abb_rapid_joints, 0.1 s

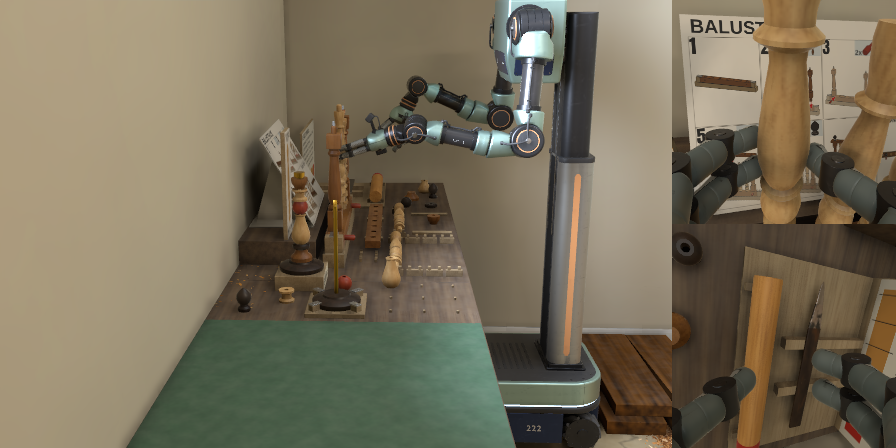R joints -3 11 119 10 -90 -6, 482 -270 209, 43 2 -90, 88 20 42, 38, tips 0 -28 145, 12 27 146, -12 27 146. L joints -3 10 105 25 -31 74, 621 243 276, 94 -18 -30, -18 -98 0, 25, tips 0 21 145, 12 -22 146, -12 -20 146. Torso joints 822. Base. Camera 474 2559 681, 7 -96 -26, -100 -7 -1
T_ROB_R: MoveAbsJ [-3.2,10.6,119.0,10.2,-89.8,-6.2], vmax, fine, tool0;
T_ROB_R: g_MoveTo 38.1;
T_ROB_R: Set_thumb [0.0,-28.1,145.1];
T_ROB_R: Set_index [11.5,27.2,146.3];
T_ROB_R: Set_middle [-11.5,27.1,146.3];
T_ROB_L: MoveAbsJ [-2.7,9.9,104.7,25.5,-30.6,74.5], vmax, fine, tool0;
T_ROB_L: g_MoveTo 24.9;
T_ROB_L: Set_thumb [0.0,21.0,144.8];
T_ROB_L: Set_index [11.5,-21.8,146.1];
T_ROB_L: Set_middle [-11.5,-20.1,146.3];
Set_torso [821.8];
Set_base [0.0,0.0,0.0];

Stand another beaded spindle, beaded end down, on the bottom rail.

T_ROB_R: g_MoveTo 38.5;
T_ROB_R: Set_thumb [0.0,-28.0,145.1];
T_ROB_R: Set_index [11.5,27.0,146.3];
T_ROB_L: MoveAbsJ [-2.8,10.3,104.1,26.2,-29.9,74.1], vmax, fine, tool0;
T_ROB_L: g_MoveTo 10.2;
T_ROB_L: Set_thumb [0.0,-3.4,134.4];
T_ROB_L: Set_index [11.5,-1.9,139.1];
T_ROB_L: Set_middle [-11.5,-0.4,138.6];
Set_base [0.1,0.2,0.0];
